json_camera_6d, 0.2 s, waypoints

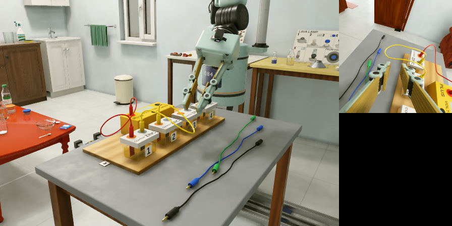R 72 -31 823, -40 83 -38, -89 -26 38, 30. Camera 388, 0 -95 -32
{"arm": {"position": [0.072, -0.031, 0.823], "rotation": [-0.221, -0.487, -0.845, -0.888, -0.258, 0.381], "gripper": 0.030}}

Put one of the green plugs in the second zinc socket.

{"arm": {"position": [0.104, -0.012, 0.783], "rotation": [-0.230, -0.483, -0.845, -0.903, -0.218, 0.370], "gripper": 0.030}}
